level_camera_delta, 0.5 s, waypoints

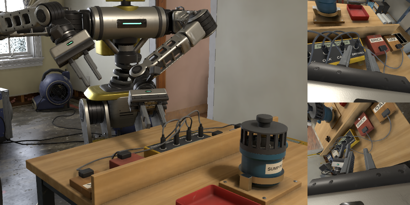R -165 190 1043, 54 81 -22, -82 47 -32, 26. L 5 319 1067, 23 49 -84, -96 -1 -27, 34. Base. Camera 418, 0 24 97, 100 0 0

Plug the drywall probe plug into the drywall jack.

R500500500500500500500 L480439526500500500532 B500500500
